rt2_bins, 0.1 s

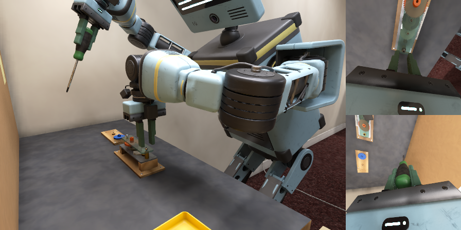R 614 -84 375, 40 12 -91, 69 61 39, 29. L 485 82 94, 0 1 -100, -99 -17 0, 22. Base. Camera 658 642 322, -41 -88 -25, -91 42 -2

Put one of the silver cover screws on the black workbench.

0 128 128 129 128 128 128 254 128 128 125 128 128 128 203 128 128 128
